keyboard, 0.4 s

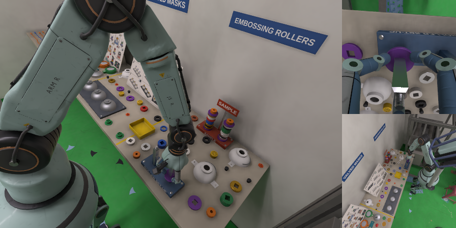R 72 598 351, 1 100 0, -27 0 96, 38, tips 0 -25 146, 25 14 146, -24 13 147. Base. Camera 678, 7 65 76, 99 -11 0

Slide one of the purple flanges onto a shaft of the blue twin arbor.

> f18 x15
